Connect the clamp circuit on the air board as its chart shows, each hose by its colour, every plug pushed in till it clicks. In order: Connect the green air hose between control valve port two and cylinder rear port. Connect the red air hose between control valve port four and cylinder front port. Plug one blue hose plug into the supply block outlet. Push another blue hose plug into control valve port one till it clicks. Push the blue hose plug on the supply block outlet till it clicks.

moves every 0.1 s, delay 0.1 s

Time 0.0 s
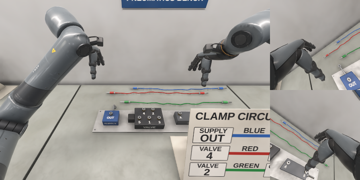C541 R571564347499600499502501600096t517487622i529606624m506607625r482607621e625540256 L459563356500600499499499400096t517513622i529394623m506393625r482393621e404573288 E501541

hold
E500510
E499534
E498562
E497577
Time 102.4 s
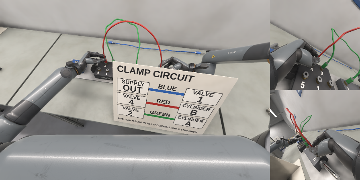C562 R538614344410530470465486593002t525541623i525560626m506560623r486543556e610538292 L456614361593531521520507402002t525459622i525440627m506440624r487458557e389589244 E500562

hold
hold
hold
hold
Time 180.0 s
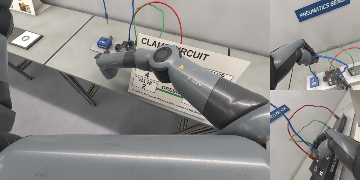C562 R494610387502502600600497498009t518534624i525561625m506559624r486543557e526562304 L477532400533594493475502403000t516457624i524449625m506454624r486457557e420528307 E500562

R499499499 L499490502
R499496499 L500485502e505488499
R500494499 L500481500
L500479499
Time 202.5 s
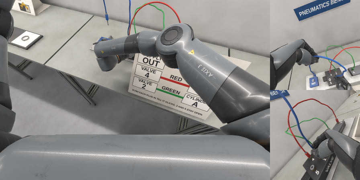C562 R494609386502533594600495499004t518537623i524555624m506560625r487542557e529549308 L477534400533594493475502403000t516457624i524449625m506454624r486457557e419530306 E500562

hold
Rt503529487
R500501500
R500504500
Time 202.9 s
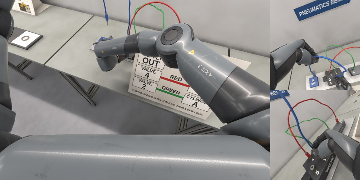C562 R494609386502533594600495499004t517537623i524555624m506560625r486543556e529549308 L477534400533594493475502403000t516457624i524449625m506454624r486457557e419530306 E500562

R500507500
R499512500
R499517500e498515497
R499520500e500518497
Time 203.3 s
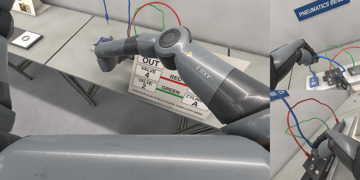C562 R494612387502532595600495499004t518537623i524555625m506560625r486543556e529552308 L477534400533594493475502403000t516457624i524449625m506454624r486457557e419530307 E500562

R499520500e499516496
R499520499e498515496
R499522500e498515496
R499520500e499512497
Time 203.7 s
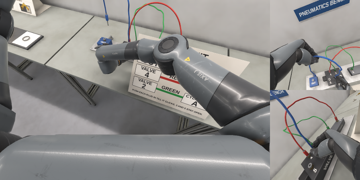C562 R494614388503531595600495499004t522538623i524557625m506560624r486543556e529556308 L477534400533594494475502403000t516457624i524449625m506454624r486457557e419530308 E500562

hold
hold
hold
hold
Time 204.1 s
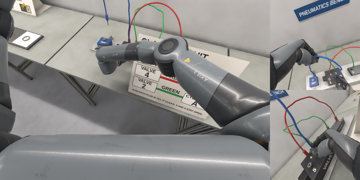C562 R494614388503530595600494499004t524538623i524558625m506560624r486543556e529557307 L477534400533594494475502403000t516457624i524449625m506454624r486457557e419530308 E500562

hold
hold
hold
hold
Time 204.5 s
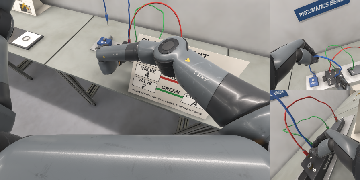C562 R494614388503530595600494499004t524538623i524558625m506560624r486543556e529557307 L477534400533594494475502403000t516457624i524449625m506454624r486457557e419530307 E500562

hold
hold
R500509500t497528487m500485493
R500502499t497524490i499485494m500487495r500500501
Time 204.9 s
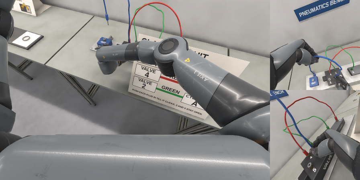C562 R494614387503531595600494499004t524538623i524558625m506559624r486543556e529557307 L477534400533594494475502403000t516457624i524449625m506454624r486457557e419530307 E500562

R500501499t497508496i500496497m500496497r500499505e500491502 L499503505499501500500
R500499498t495499500i500500499m500499500r500498508e496492501 L497503501500502500500
R500496492t494490500i501509500m500505500r500500507e497488501 L494504499500503500500
R500493483t493494500i500504500m500502500r500499505e500485503 L492507500500505500500
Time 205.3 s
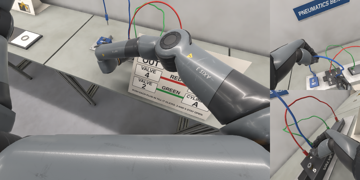C562 R494613385502533594600495500007t521536623i525559625m506561625r487541563e529552307 L477535400533594492473502404000t516457624i524449625m506454624r486457557e419529306 E500562

R499487475t495490500i501508500m500507500r500499503e505480504 L490510501500507500500
R496482470501498500500t499497500i500502500m500502500 L489512501500508500500
R485480479504493501500t501494500i501506500m500506500 L488513501500508500500
R474481491507487502500t501498500i500502500m500502500 L486515501500509500500
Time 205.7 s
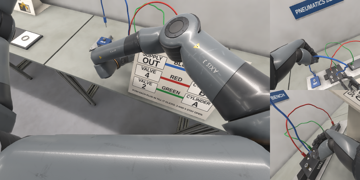C562 R490606374496531595600496505023t516527623i525567625m506566625r487540567e531542309 L471540400532594488461502408000t516457624i524449625m506454624r486457557e418532306 E500562

R467483502508484502500t501493500i501506500m500507500 L485515502500510500500
R466486510509483502500t500498500i500502500m500502500 L485514502500509500500
R467489516509483503500t500495500i500505500m500505500 L487514502500509500500
R468492519509482503500 L488513501500508500500
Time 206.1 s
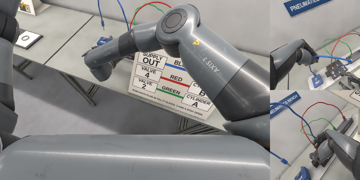C562 R475599378472518594596497529033t517522623i526572625m506572625r487540567e527539307 L465547401530594484448502415000t516457624i524449625m506454624r486457557e420534307 E500562

R472496521508483502500 L490510501500507500500
R475499520507485502500e497511498 L492508501500505501500
R481499517506488502500e501515500 L495506500500504501500
R488500511504491501500 L497504500
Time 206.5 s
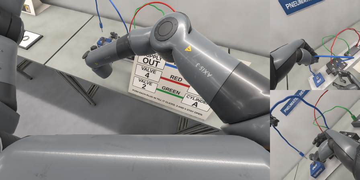C562 R463597386451506587587495549038t517520623i526574625m506574625r487540567e525544306 L461551401529594481441502419000t516457624i524449625m506454624r486457557e421534307 E500562

R495500506 L499501500500501500500
hold
hold
R500500500
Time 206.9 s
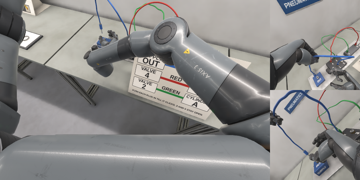C562 R461597388448505585585495552038t517520623i526574625m506574625r487540567e525545306 L461551401528594481440502420000t516457624i524449625m506454624r486457557e422534308 E500562

hold
hold
hold
L500499499
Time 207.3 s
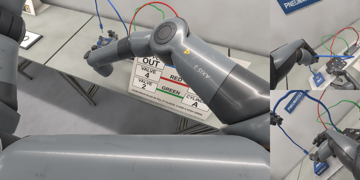C562 R461597388448505585585495552038t517520623i526574625m506574625r487540567e525545306 L461551401528594481440502420000t516457624i524449625m506454624r486457557e422534308 E500562

L500499498
hold
hold
hold
